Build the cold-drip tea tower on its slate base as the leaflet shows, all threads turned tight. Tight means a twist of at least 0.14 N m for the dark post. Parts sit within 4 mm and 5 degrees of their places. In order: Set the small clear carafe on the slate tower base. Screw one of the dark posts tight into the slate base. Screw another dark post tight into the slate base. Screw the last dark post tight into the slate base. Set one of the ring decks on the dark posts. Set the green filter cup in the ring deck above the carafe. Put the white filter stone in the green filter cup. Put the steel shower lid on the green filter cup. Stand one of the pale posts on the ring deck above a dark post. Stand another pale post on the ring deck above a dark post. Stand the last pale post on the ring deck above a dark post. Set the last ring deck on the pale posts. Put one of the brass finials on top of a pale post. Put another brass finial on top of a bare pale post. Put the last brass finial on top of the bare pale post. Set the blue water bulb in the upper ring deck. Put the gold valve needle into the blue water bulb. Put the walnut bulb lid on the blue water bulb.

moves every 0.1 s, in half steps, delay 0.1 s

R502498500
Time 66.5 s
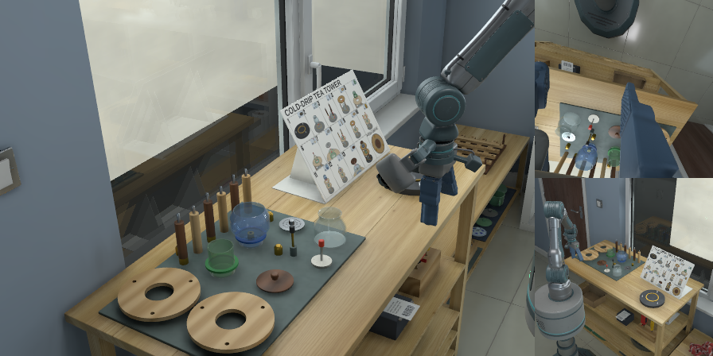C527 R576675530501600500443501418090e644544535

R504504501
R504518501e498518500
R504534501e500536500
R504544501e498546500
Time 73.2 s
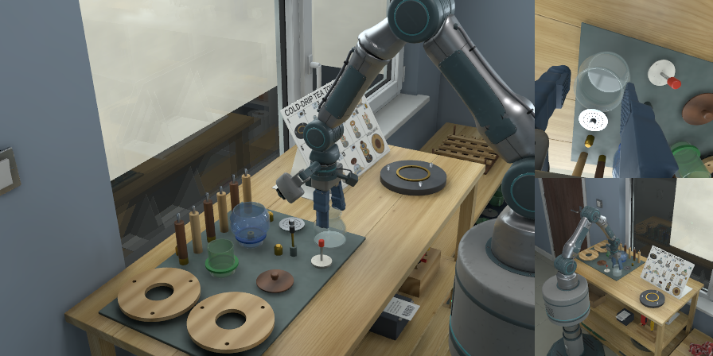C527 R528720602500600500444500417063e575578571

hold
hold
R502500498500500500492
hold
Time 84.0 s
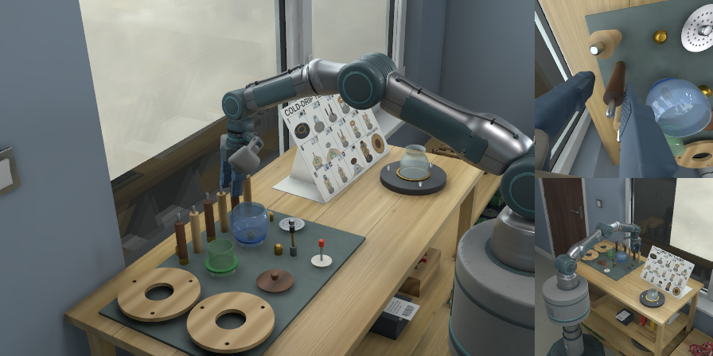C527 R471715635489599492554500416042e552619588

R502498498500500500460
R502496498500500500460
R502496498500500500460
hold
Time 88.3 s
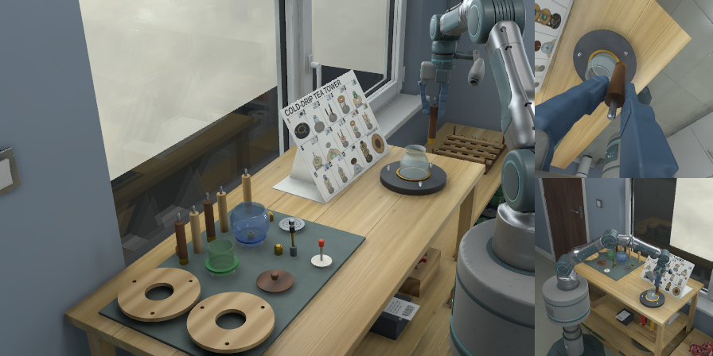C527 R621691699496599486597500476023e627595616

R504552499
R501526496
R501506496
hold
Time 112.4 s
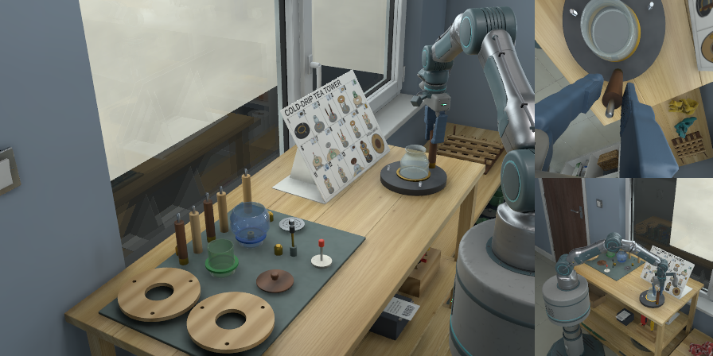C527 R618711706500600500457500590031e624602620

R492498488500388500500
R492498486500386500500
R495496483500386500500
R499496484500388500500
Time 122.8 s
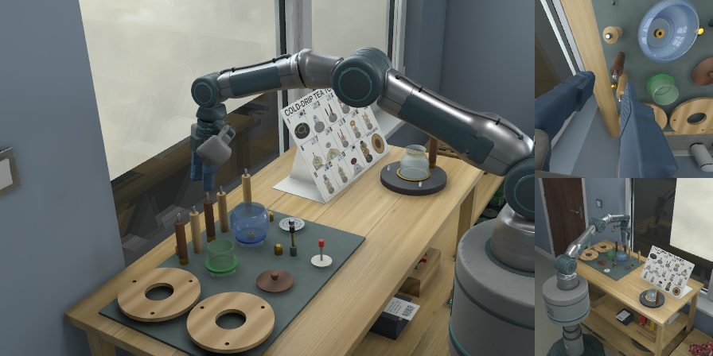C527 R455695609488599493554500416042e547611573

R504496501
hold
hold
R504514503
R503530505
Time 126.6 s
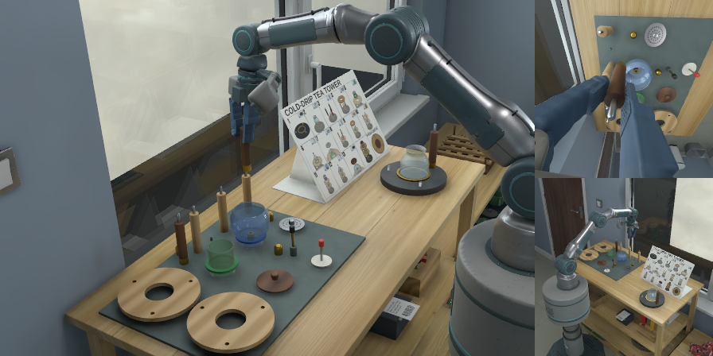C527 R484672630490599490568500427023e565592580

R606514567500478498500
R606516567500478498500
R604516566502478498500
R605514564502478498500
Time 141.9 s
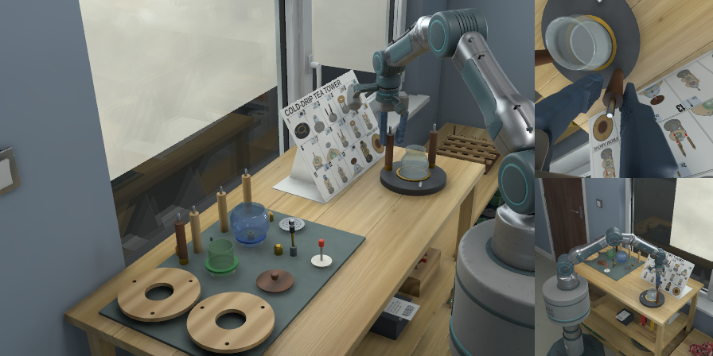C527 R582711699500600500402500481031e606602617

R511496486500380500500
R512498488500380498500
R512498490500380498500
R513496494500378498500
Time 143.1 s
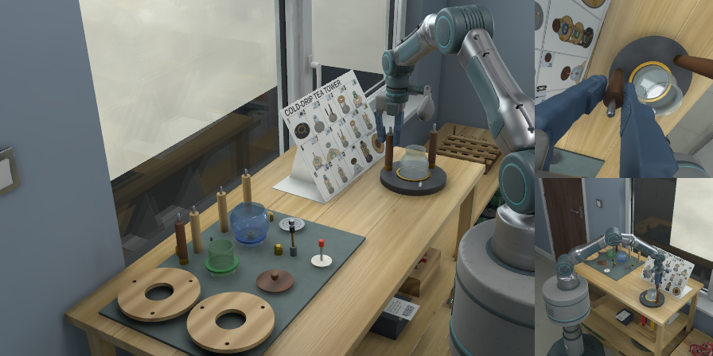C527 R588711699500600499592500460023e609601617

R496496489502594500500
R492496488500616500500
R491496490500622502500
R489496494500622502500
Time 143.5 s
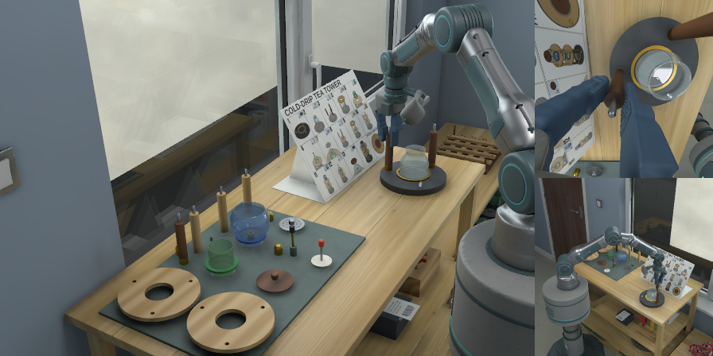C527 R587711698501600500556500417023e609600616

R489496496500620502500
R488496498502620502500
R489496502502620502500
R491496505502620502500
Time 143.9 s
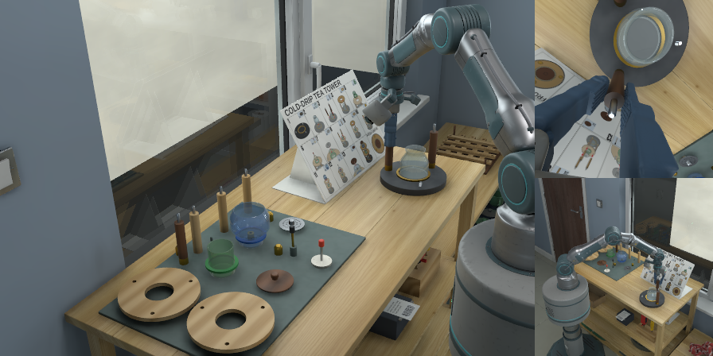C527 R585711697501600500471500404023e607600616

R493496507502622502500
R494496509502622502500
R496496510504620503500
R500496510504620501500
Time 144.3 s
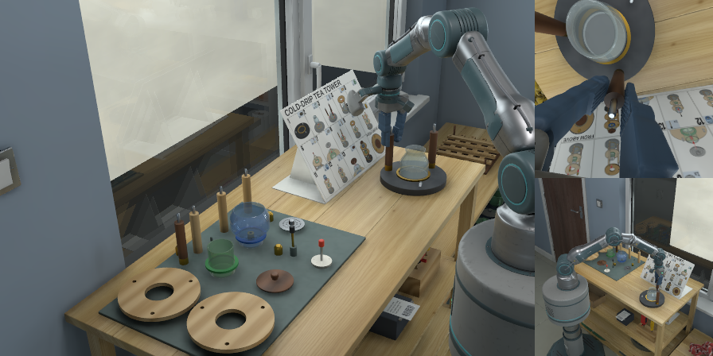C527 R583711699501600499407500464022e606602618

R502496511502620500500
R507496509502620500500
R509496510502620500500
R511496506502622500500
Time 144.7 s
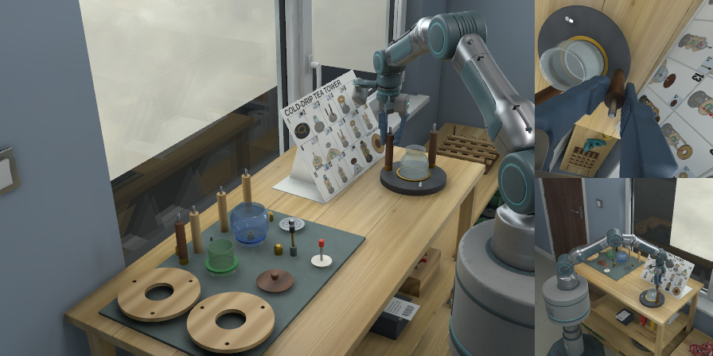C527 R583711702500600499419501559022e607605619

R513496504502622500500
R514496502502620500500
R514496498502620500500
R515496496502620500500
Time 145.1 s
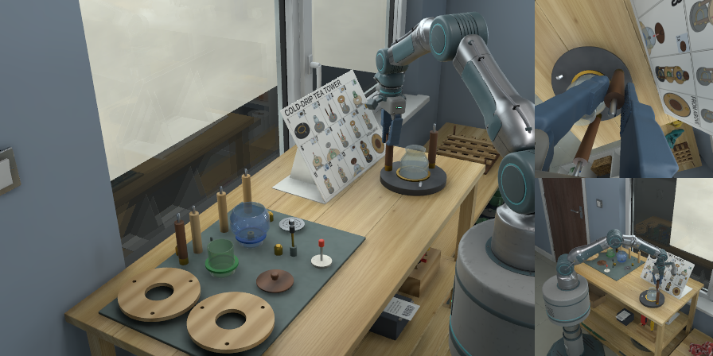C527 R585711703500600499485501599022e608605620

R513496494502620500500
R514496492500620500500
R512496490500612500500
R508496491500572498500
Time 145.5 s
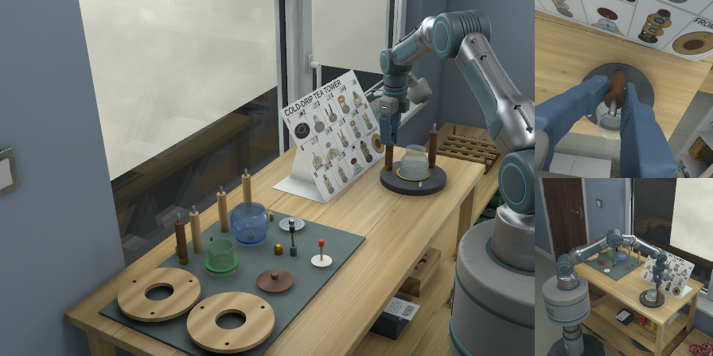C527 R588711702499600500575501566023e609603619

hold
hold
hold
R505496497500500498510
R504496499500492498508
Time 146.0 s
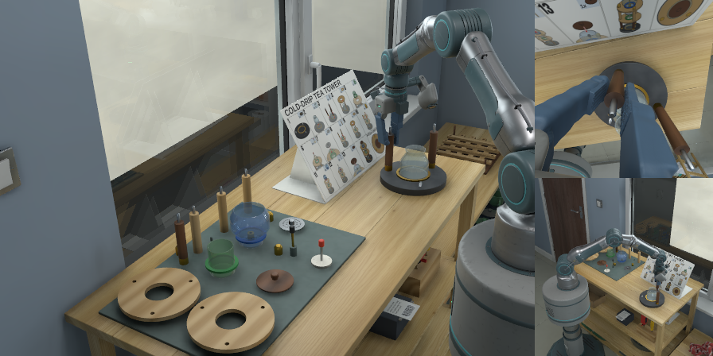C527 R588711702500600500588500548023e609603618

R502496502500448498500
R495496505500404498500
R489496506500382498500
R487498504500378500500
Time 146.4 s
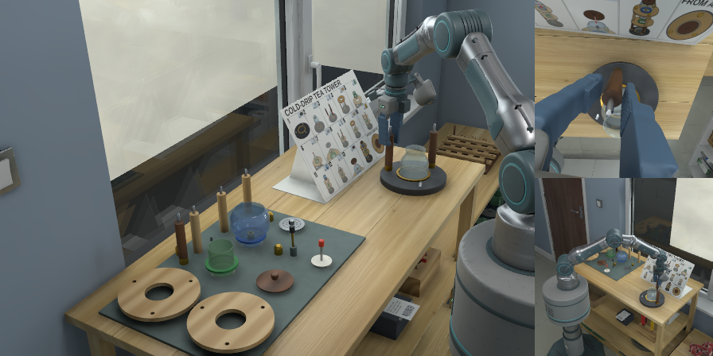C527 R588711703500600500565500576031e609604619

R486498500500380500500
R487498496500380500500
R487496494502380500500
R488496490502380500500
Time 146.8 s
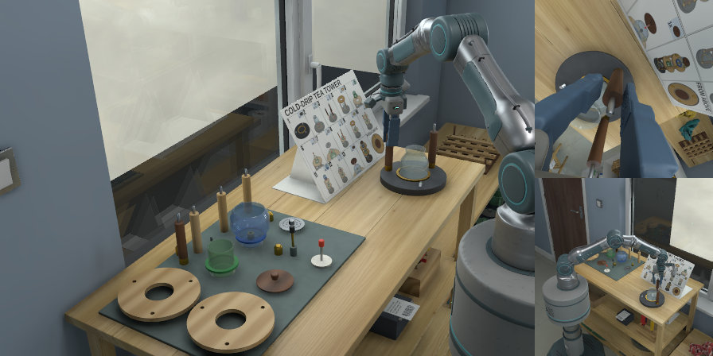C527 R585711703500600499470501596031e607606620

R490496488502378500500
R492496486500378500500
R494496485500380500500
R497496483500380500500
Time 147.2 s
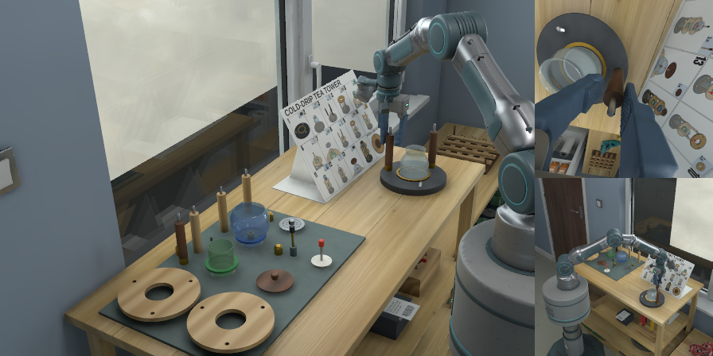C527 R583711701500600500407500536031e606604618

R501496482500380500500
R505498483500380498500
R509496485500380498500
R509498485500380500500
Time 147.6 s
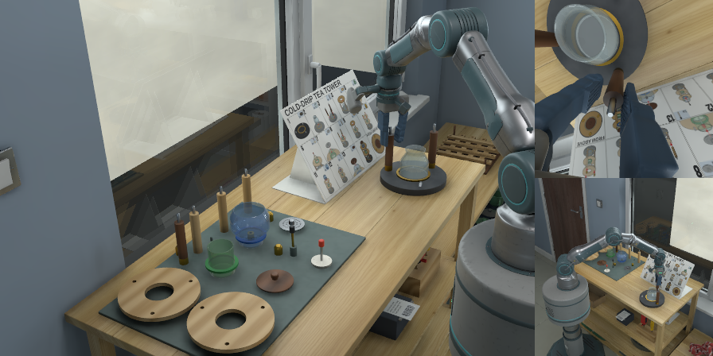C527 R583711699500600500408500460031e606602617

R512498490500380500500
R514496492500378500500
R515496494500378498500
R515496496500380498500
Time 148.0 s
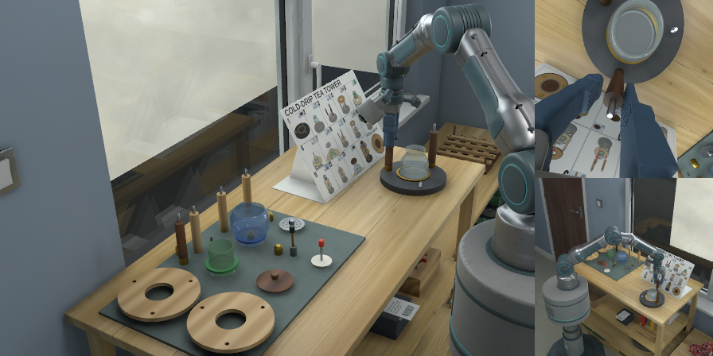C527 R585711697500600500474500403031e608599616

R514498500500380498500
R513496504500380498500
R511498506500380498500
R507496507500388498469
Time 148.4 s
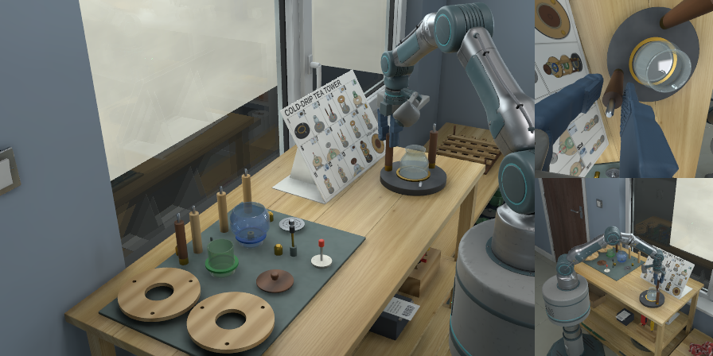C527 R588711697500600500559500420031e609599616

R503498505500430498500
R500496500500484500500
R497496493500546500500
R496496489500594500500
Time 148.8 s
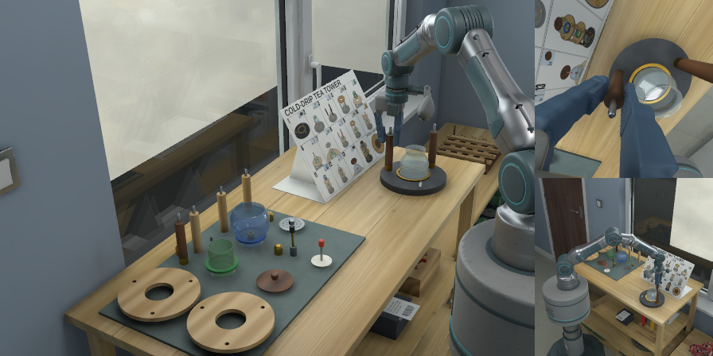C527 R588711699500600500590500455023e609600617

R492496488500616502500
R490496490500620502500
R489496492500620502500
R489496496502622502500
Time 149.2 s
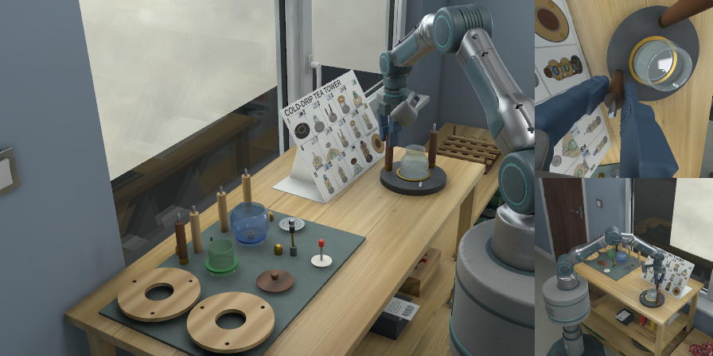C527 R587711697501600500526499403023e608600616

R488496500502622502500
R487496502502620502500
R489496504502620502500
R491496507504620503500
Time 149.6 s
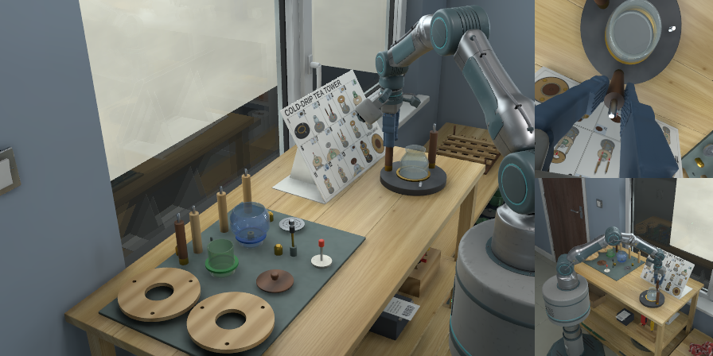C527 R584711698501600499441500419023e607602617

R494496509504620503500
R496496511504620503500
R500496512502622500500
R502496511502622500500
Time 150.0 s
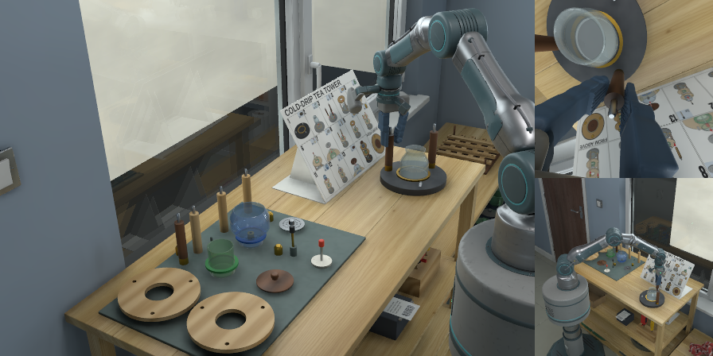C527 R583711699500600499401500485022e606603618

R506496511502620500500
R509496510502620500500
R511496508502620500500
R513496504502620500500
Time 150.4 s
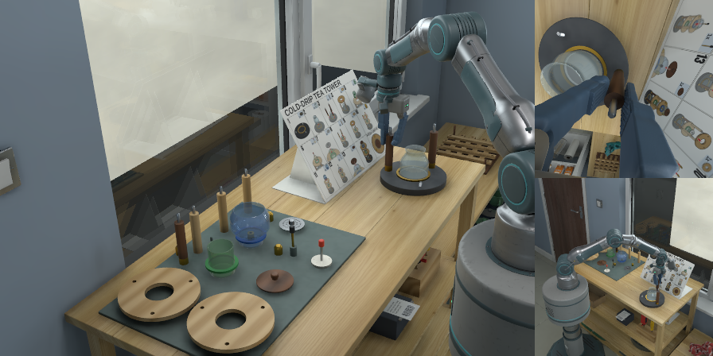C527 R584711702500600499435501576022e607605619

R514496502502620500500
R514496500502620500500
R515496496502620500500
R515496494502620498500
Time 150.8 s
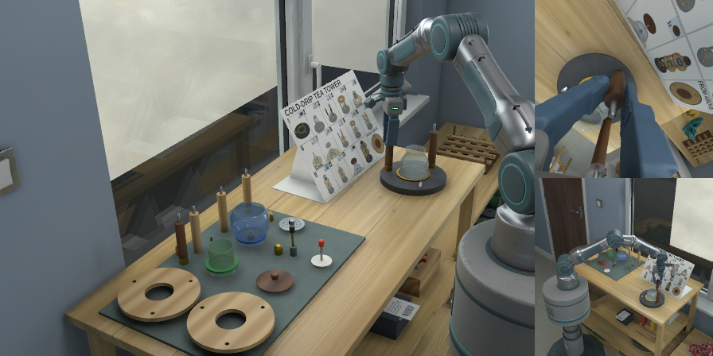C527 R586711703499600499518501598022e608605619

R514496490500622498500
R512496490500614500500
R508496491500570500500
R505496495500524498500
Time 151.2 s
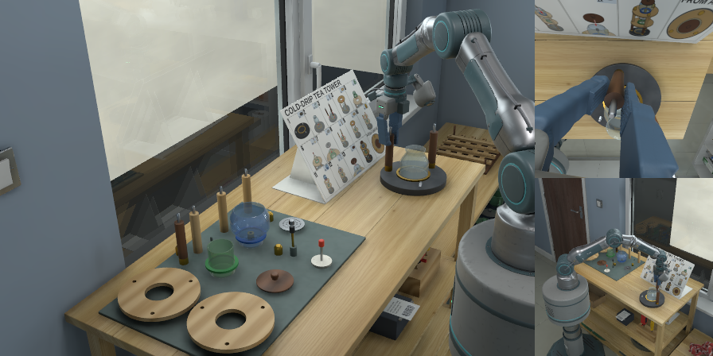C527 R588711702499600500582500558023e609603619

R503496496500504498500
hold
hold
R505496497500498500510
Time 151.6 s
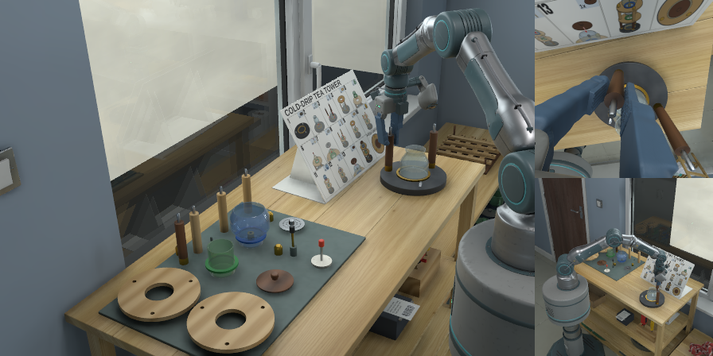C527 R588711702500600500588500548023e609603619

R504496499500490498508
R502496502500452498500
R493496505500410498500
R491498505500390500500
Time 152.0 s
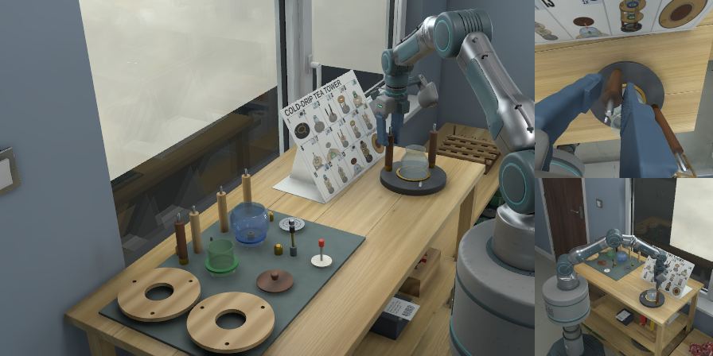C527 R588711703500600500574500567031e609604619

R489498502500388500500
R488498500500388500500
R486496498502388500500
R487496496502388500500
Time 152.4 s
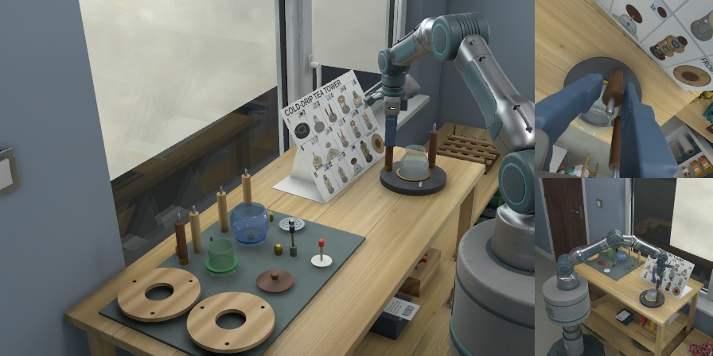C527 R586711703500600499500501600031e608606620

R489496492502388500500
R490496490500388500500
R492496488500386500500
R492496485500386500500
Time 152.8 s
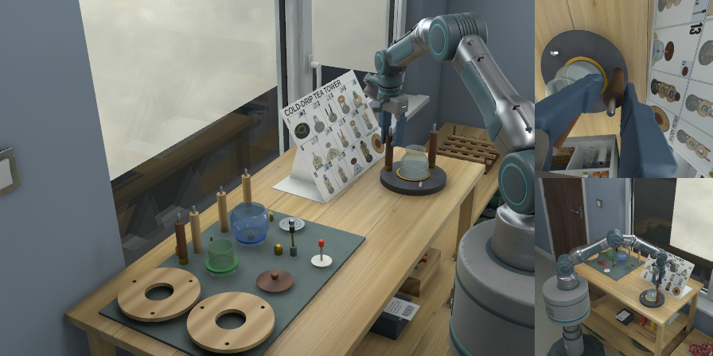C527 R583711703500600500433500574031e607605619

R495496483500388500500
R499496484500388500500
R503498484500388500500
R505498485500388500500
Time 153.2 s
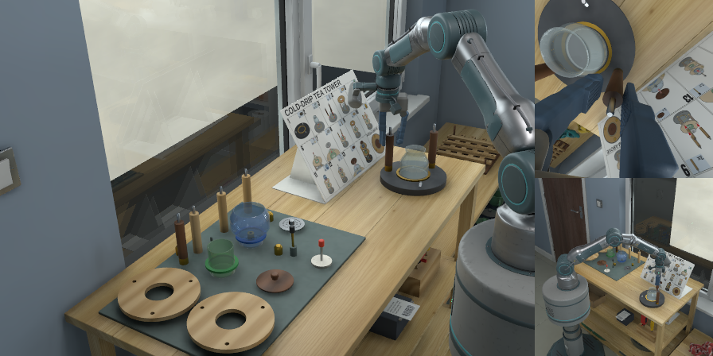C527 R582711700500600499401500489031e606602618

R506496487500388500500
R508496487500388500500
R512498490500388500500
R514498490500386498500
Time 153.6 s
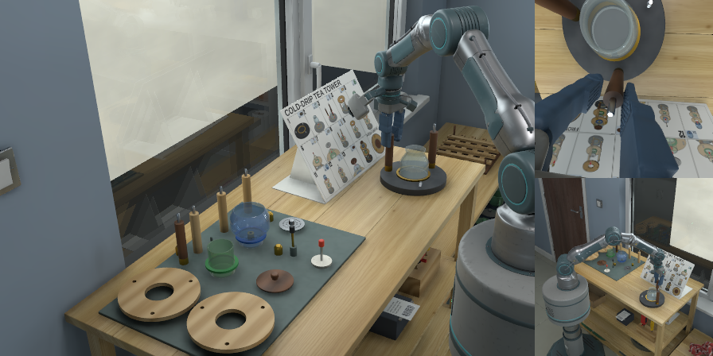C527 R583711698500600500433500426031e607601617

R513496494500386498500
R513496496500388500500
R514498498500388500500
R512496502500388498500
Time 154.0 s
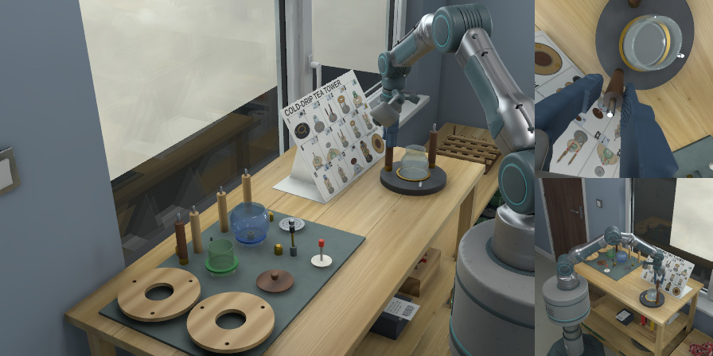C527 R586711697500600500511500401031e608599616

R509496506500396498469
R506498503500434500500
R502498500500484500500
R497496493500544500500
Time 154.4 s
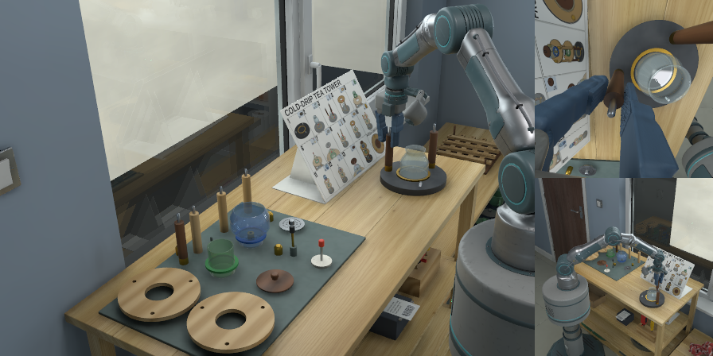C527 R588711698500600500573500432023e609600617

R493496491500590500500
R491496492500610500500
R489496494500614500500
R488496498502614502500
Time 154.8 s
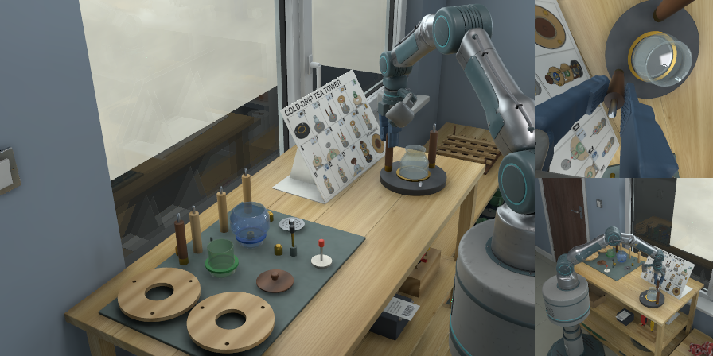C527 R586711697501600500517499401023e608600616

R488496500502614502500
R489496502502614502500
R491496505502614502500
R493496507502614502500
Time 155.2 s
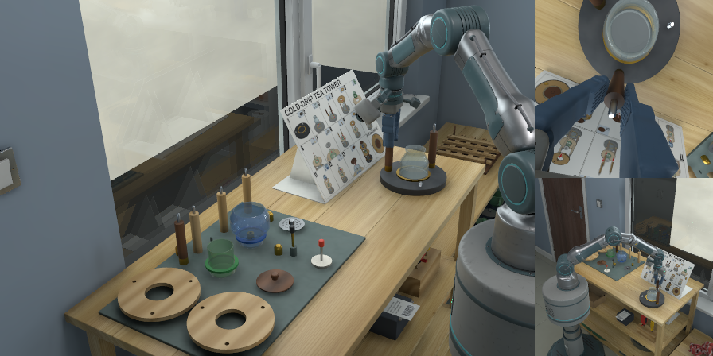C527 R584711697501600499446500416023e607601617

R494496509502614502500
R496496510502614502500
R500496510502614500500
R502496511502614500500
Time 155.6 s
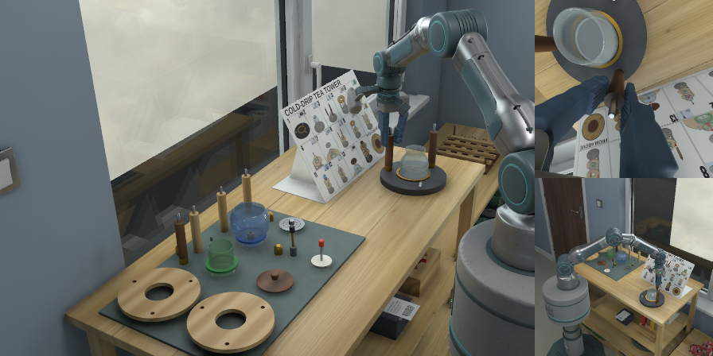C527 R583711700500600499400500495022e606604618

R505496509504614501500
R509496510502614500500
R511496508502614500500
R511496506502614500500
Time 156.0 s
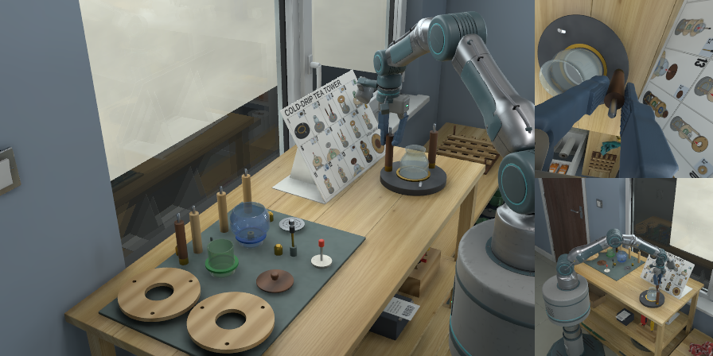C527 R583711702500600499423501564023e607605619

R514496502502616500500
R514496498502616500500
R513496498502608500500
R509496495502570500500
